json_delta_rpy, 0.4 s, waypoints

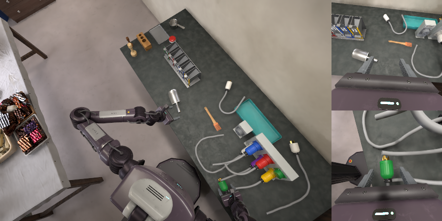R 265 -285 79, 27 42 -87, 84 -54 0, 74. L 444 243 279, 63 -23 -75, -34 -94 0, 74. Base. Camera 236 -38 1393, 16 29 -94, 61 -78 -13

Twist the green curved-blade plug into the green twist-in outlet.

{"right": {"position": {"x": 12.5, "y": 18.1, "z": -39.6}}, "left": {"position": {"x": 0.0, "y": 0.1, "z": 0.0}}, "base": {"forward": -0.2, "left": 0.1, "turn_left": 0.0}}
